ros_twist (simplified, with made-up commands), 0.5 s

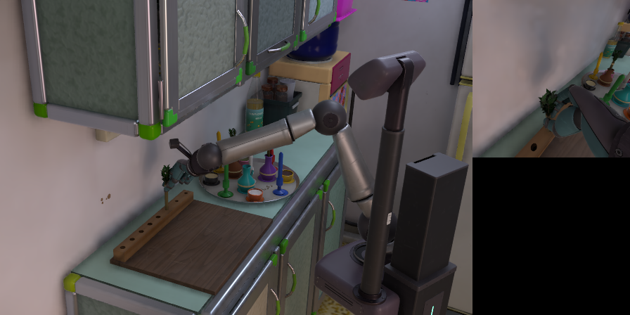R 567 405 130, 36 46 -81, 82 -57 4, 6, tips 15 34 124, 23 56 125, 6 55 126, -10 41 61, -21 40 55. Base. Camera -867 1236 976, 72 -55 -41, -60 -80 3

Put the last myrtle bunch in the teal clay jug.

twist: {linear: {x: -0.003, y: -0.044, z: 0.124}, angular: {x: 0.00, y: 0.00, z: -0.03}}
gripper: {position: 0.000}
thumb: {thumb_x: 0.000, thumb_y: 0.000, thumb_z: 0.000}
index: {index_x: 0.000, index_y: 0.000, index_z: 0.000}
middle: {middle_x: 0.000, middle_y: 0.000, middle_z: 0.000}
ring: {ring_x: 0.000, ring_y: 0.000, ring_z: 0.000}
little: {little_x: 0.000, little_y: 0.000, little_z: 0.000}
cmd_vel: {linear: {x: 0.000, y: 0.000}, angular: {z: 0.000}}
